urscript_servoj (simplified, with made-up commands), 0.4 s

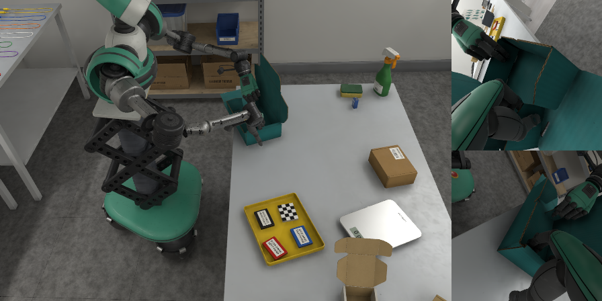R joints 82 49 -91 87 109 -53 -86, 537 -147 802, 31 0 -95, -28 96 -9, 69, tips 15 5 125, 24 89 125, 6 89 125, -10 40 66, -22 39 60. L joints 38 37 -41 100 65 -61 -60, 520 91 784, 36 2 -93, -3 100 0, 0, tips 26 -42 123, 17 -49 124, 6 -45 61, -10 -43 56, -22 -42 50. Torso joints 225. Base. Camera 534 -1372 1917, -8 71 -70, 100 5 -6
right: servoj([1.4345, 0.8473, -1.5833, 1.5128, 1.9077, -0.9314, -1.5059])
right: rq_move(73)
right: set_thumb([0.015, 0.005, 0.125])
right: set_index([0.024, 0.089, 0.125])
right: set_middle([0.006, 0.089, 0.125])
right: set_ring([-0.010, 0.040, 0.066])
right: set_little([-0.022, 0.039, 0.060])
left: servoj([0.6661, 0.6400, -0.7071, 1.7378, 1.1306, -1.0720, -1.0524])
left: rq_move(255)
left: set_thumb([0.026, -0.042, 0.123])
left: set_index([0.017, -0.049, 0.124])
left: set_middle([0.006, -0.045, 0.061])
left: set_ring([-0.010, -0.043, 0.056])
left: set_little([-0.022, -0.042, 0.050])
set_torso([0.225])
set_base([0.000, 0.000, 0.0000])

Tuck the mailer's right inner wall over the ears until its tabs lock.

right: servoj([1.4339, 0.8313, -1.5793, 1.4756, 1.9478, -0.9541, -1.5889])
right: rq_move(74)
right: set_index([0.024, 0.088, 0.125])
right: set_middle([0.007, 0.089, 0.125])
right: set_ring([-0.010, 0.041, 0.065])
right: set_little([-0.021, 0.039, 0.059])
left: servoj([0.6497, 0.6335, -0.7157, 1.7075, 1.1325, -1.0528, -1.0758])
left: set_thumb([0.021, -0.077, 0.103])
left: set_index([0.025, -0.017, 0.102])
left: set_middle([0.006, -0.045, 0.062])
left: set_little([-0.022, -0.042, 0.051])
set_torso([0.224])
set_base([0.000, 0.000, -0.0001])
